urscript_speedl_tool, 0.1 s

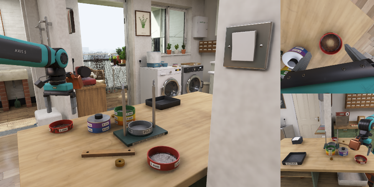R -350 250 755, 0 100 0, -98 0 21, 110. Base. Camera 342, -1 23 97, 100 2 0

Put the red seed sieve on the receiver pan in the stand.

speedl(in_tool([0.086, -0.218, -0.120, 0.00, 0.00, -0.21]), a=5)
rq_move(0)
set_base([0.000, 0.000, 0.00])
